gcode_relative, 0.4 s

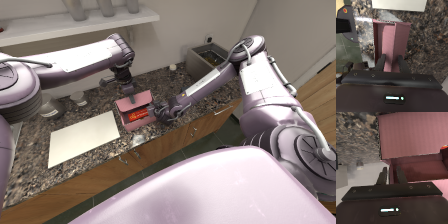R 557 -155 103, 88 -3 -48, 4 100 2, 26. L 579 -48 178, 0 0 -100, 100 -1 0, 35. Base. Camera 123 -35 630, 52 -26 -81, -45 -89 0

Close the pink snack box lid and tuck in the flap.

T1 G91 G1 X-12.1 Y0.4 Z6.9
T2 G91 G1 X0.0 Y0.0 Z0.0 A0.0 B0.0 C0.0 S33.6
